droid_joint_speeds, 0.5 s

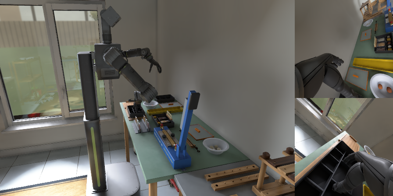R joints 42 19 -102 102 33 -40 8, 252 93 36, 0 0 -100, 1 100 0, 59, tips 13 5 105, 20 76 105, 5 76 105, -9 36 47, -18 35 43. L joints 53 73 -51 122 79 -61 6, 464 242 336, 0 0 -100, -77 64 0, 81, tips 13 10 103, 18 -89 104, 3 -90 105, -11 -90 102, -24 -88 86. Torso joints 864. Base. Camera -11 -1377 652, 23 92 -32, 97 -25 -2

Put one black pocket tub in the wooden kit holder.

[0.00, -0.01, -0.01, -0.04, 0.01, 0.03, -0.02, 0.45, 0.000, 0.000, 0.000, 0.000, 0.000, 0.000, 0.000, 0.000, 0.000, 0.000, 0.000, 0.000, 0.000, 0.000, 0.000, 0.00, 0.00, 0.00, 0.00, 0.00, 0.00, 0.00, 0.00, 0.000, 0.000, 0.000, 0.000, 0.000, 0.000, 0.000, 0.000, 0.000, 0.000, 0.000, 0.000, 0.000, 0.000, 0.000, 0.000, 0.000, 0.000, 0.000]
